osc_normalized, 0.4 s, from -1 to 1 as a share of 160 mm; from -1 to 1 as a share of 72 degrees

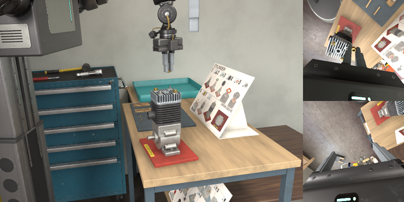R 585 -294 498, 0 0 -100, 0 100 0, 110. L 499 116 321, 0 0 -100, 80 60 0, 12. Base. Camera 567 -980 518, -12 95 -29, 99 12 -4

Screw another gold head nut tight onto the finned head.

[0.000, 0.000, 0.000, 0.000, 0.000, 0.000, -1.00, 0.028, -0.221, -0.212, 0.001, -0.001, 0.181, 0.82, 0.000, 0.000, 0.000]
